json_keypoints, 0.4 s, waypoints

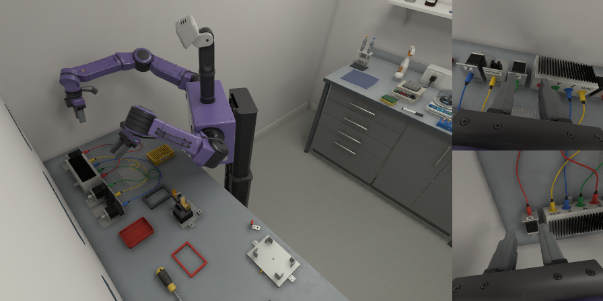R 648 -199 1098, 9 5 -99, -50 87 0, 36. L 481 26 1043, 73 44 -52, 51 -86 0, 36. Base. Camera 194 1000 1933, -17 -70 -69, -98 20 3
{"right": {"points": [636.8, -205.6, 1217.3, 661.9, -223.1, 1098.0, 634.1, -175.0, 1098.0]}, "left": {"points": [393.4, -26.3, 1105.3, 495.8, 1.6, 1042.6, 467.0, 50.2, 1042.7]}, "base": [0.0, 0.0, 0.000]}

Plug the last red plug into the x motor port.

{"right": {"points": [637.0, -205.1, 1218.6, 662.3, -223.3, 1099.4, 634.5, -175.2, 1099.1]}, "left": {"points": [394.6, -24.9, 1105.5, 496.6, 2.3, 1041.9, 468.1, 51.0, 1042.1]}, "base": [0.1, 0.0, 0.000]}
